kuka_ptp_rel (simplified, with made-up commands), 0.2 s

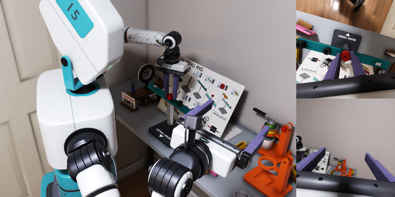R joints 22 59 52 122 -73 83 6, 381 -349 542, 80 59 -7, 58 -81 -11, 128. L joints 109 56 -100 101 -79 94 -90, 456 292 220, 0 0 -100, -71 71 0, 30. Torso joints 393. Base. Camera 32 -885 976, 22 82 -53, 96 -27 -2

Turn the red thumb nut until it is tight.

R: PTP_REL {A1 -0.05, A2 -0.11, A3 0.05, A4 0.06, A5 -0.03, A6 0.04, A7 -0.03}
L: PTP_REL {A1 0.25, A2 0.12, A3 -0.36, A4 0.36, A5 -0.15, A6 -0.32, A7 -22.44}
L: GRIP(20.0)
